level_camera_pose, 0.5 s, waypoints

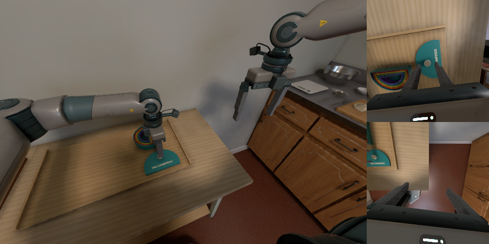R 257 310 397, 0 100 0, 97 0 23, 128. L -111 506 384, 0 100 0, 39 0 -92, 46. Base. Camera 592, 0 66 75, 100 0 0
R564577349500600500597500523128 L472627346500600500539500408046 B500500500

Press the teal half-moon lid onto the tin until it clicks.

L472635346500600500539500408046
